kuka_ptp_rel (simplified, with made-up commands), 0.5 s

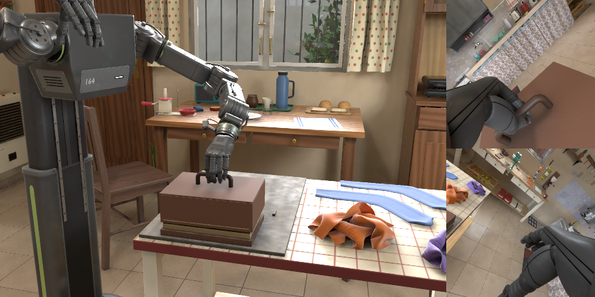R joints 25 115 0 124 105 -66 33, 398 -351 1283, 0 0 -100, 100 0 0, 81, tips 13 -10 103, 18 89 104, 3 90 105, -11 90 102, -24 88 86. L joints 59 30 -80 89 88 -43 -33, 489 -21 927, -1 -16 -99, -16 97 -16, 0, tips 13 -33 104, 18 -43 106, 3 -41 104, -11 -38 102, -23 -45 91. Torso joints 812. Base. Camera 1036 -952 1305, -47 84 -26, 88 48 0

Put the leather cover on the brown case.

L: PTP_REL {A1 -2.03, A2 -1.02, A3 -0.15, A4 -2.53, A5 0.14, A6 1.25, A7 -2.72}
